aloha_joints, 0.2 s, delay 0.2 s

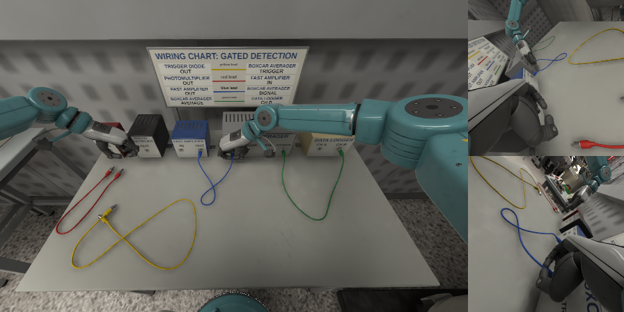R joints 96 15 -109 70 115 -35 -48, 572 8 36, 14 -1 -99, 6 100 0, 0, tips 18 36 106, 19 53 108, 6 45 63. L joints 94 57 -99 68 130 -66 -82, 545 349 75, 0 0 -100, -17 98 0, 7, tips 18 -31 107, 18 -63 108, 7 -43 74. Torso joints 245. Base. Head 0 49. Camera 171 0 516, 65 0 -76, 0 -100 0
[1.642, 0.993, -1.725, 1.184, 2.271, -1.152, -1.432, 0.07, 0.018, -0.031, 0.107, 0.018, -0.063, 0.108, 0.007, -0.043, 0.074, 1.671, 0.269, -1.908, 1.230, 2.000, -0.609, -0.840, 0.00, 0.018, 0.036, 0.106, 0.019, 0.053, 0.108, 0.006, 0.045, 0.063, 0.245, 0.000, 0.000, 0.000, 0.000, 0.860]

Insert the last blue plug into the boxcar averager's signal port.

[1.641, 0.990, -1.725, 1.179, 2.272, -1.154, -1.434, 0.08, 0.018, -0.031, 0.107, 0.018, -0.063, 0.108, 0.007, -0.043, 0.074, 1.660, 0.262, -1.895, 1.200, 2.005, -0.620, -0.866, 0.00, 0.019, 0.043, 0.103, 0.020, 0.046, 0.104, 0.006, 0.045, 0.063, 0.245, 0.000, 0.000, 0.000, 0.000, 0.860]
